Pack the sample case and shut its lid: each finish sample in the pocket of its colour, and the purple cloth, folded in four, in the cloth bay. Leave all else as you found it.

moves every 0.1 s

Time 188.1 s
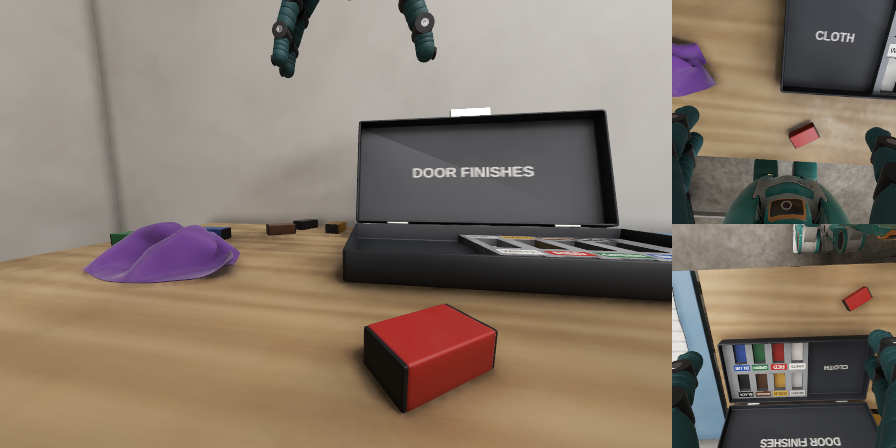C508 R565442270500600500401500514126t500425646i512574647m488574647e608414217 L505468314500600500599500486126t500575645i512426647m488426647e433426301

hold
R500497500e496495495 L500497499e501503503
R500490499e489484487 L500489499e502504507
R499481498501500500500e488475484 L500481499501500500500e504501508
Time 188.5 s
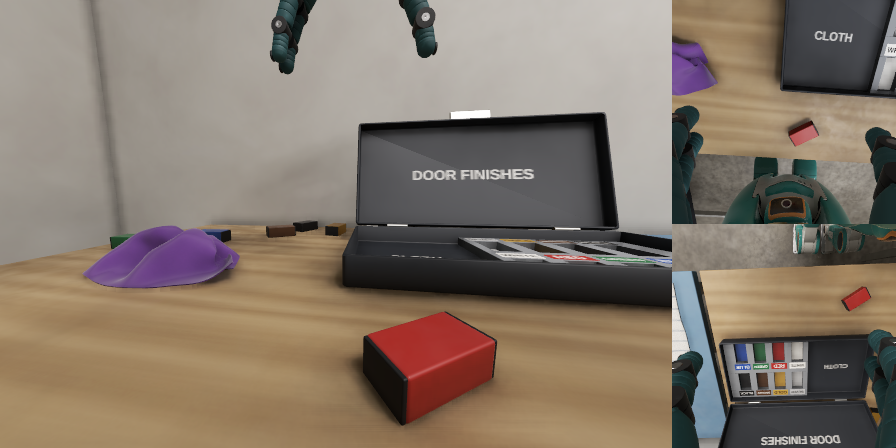C508 R565441269500600500401500514126t500425646i512574647m488574647e605413214 L505467313500600500599500486126t500575645i512426647m488426647e434430302

R499474498e492473489 L500474499e505495507
R500471498501500500500e494473495 L500471499e507490504
R500475499e496475496 L500474500e505488501
R500479500e498476497 L500480500e503487500
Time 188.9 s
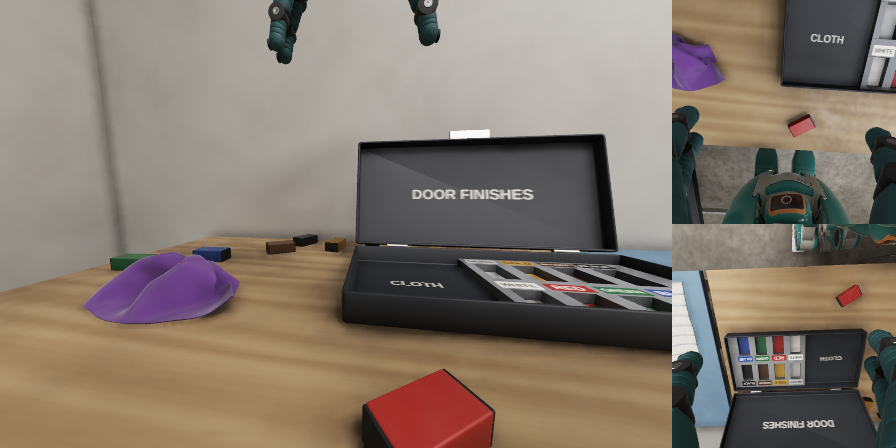C508 R564440267500600501401500514126t500425646i512574647m488574647e602412209 L505465311500600501599500486126t500575645i512426647m488426647e436436303

R500481501e498476498 L500481500e503488499
R500484502e499476498 L500485501e503490500
R501492503499500500500e500481499 L500494502499500500500e502496501
R501500503 L500502502e501502502
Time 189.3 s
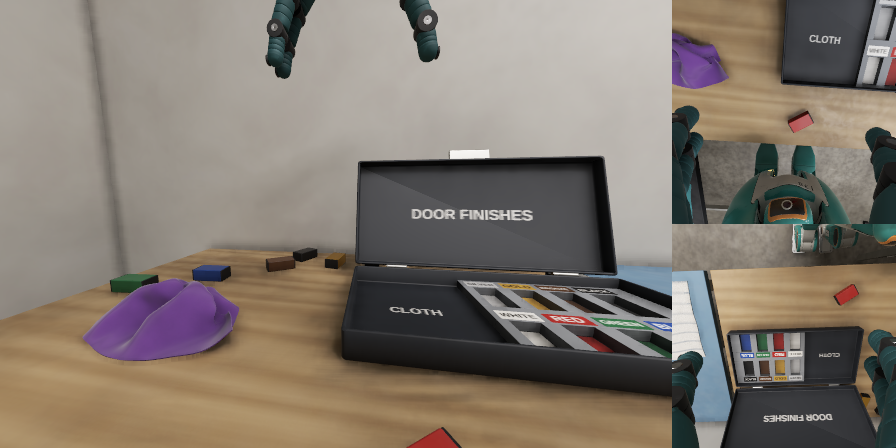C508 R564444267500600500401500514126t500425646i512574647m488574647e602412207 L504470311500600500599500486126t500575645i512426647m488426647e437442302

R500502502499500500500 Le501504502
hold
hold
R500499499
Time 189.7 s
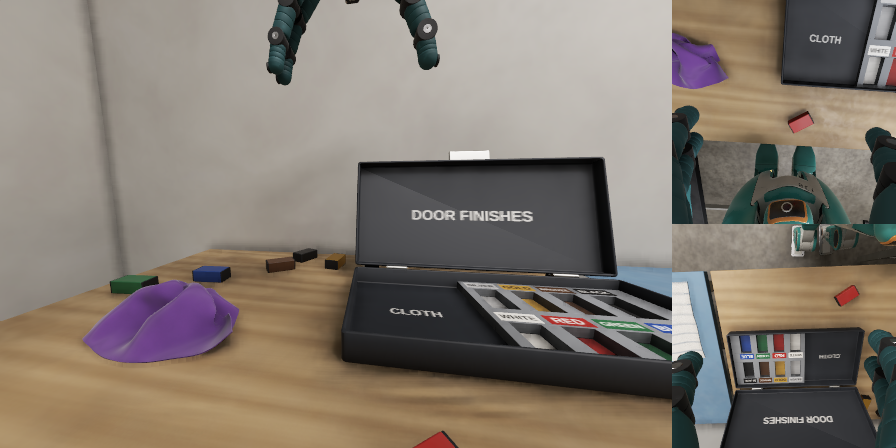C508 R564445267500600500401500514126t500425646i512574647m488574647e602411208 L504471311500600500599500486126t500575645i512426647m488426647e437443302

B500498499
B502494496
B503488491
B505481486
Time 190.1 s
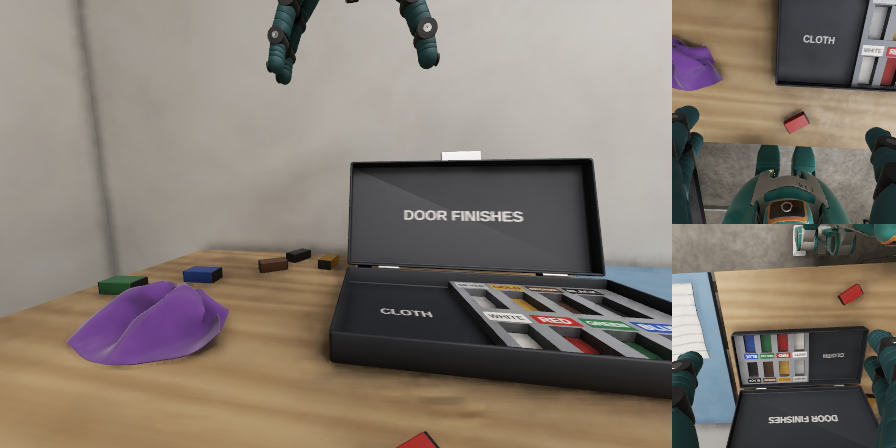C508 R564444267501600500401501514126t500425646i512574647m488574647e601411208 L504471311500600500599500486126t500575645i512426647m488426647e436443302

B506475481
B507470478
B508468476
B508466475
